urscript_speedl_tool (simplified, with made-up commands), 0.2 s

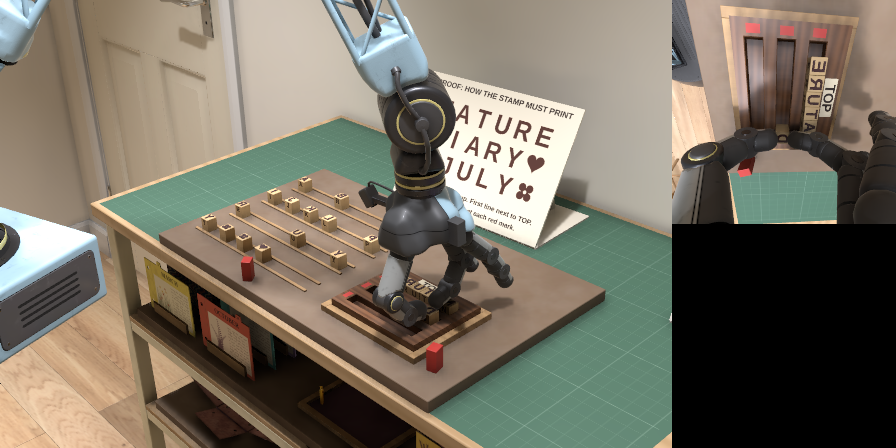R 87 644 1002, 5 100 3, 76 -6 65, 11, tips 0 -20 158, 30 113 166, 0 14 160, -30 113 166. Camera 695, -2 46 89, 100 5 0

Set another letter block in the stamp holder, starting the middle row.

speedl(in_tool([-0.009, 0.001, 0.010, 0.00, 0.00, 0.00]), a=5)
rq_move(244)
set_thumb([0.000, 0.000, 0.000])
set_index([0.000, 0.000, 0.000])
set_middle([0.000, 0.000, 0.000])
set_ring([0.000, 0.000, 0.000])
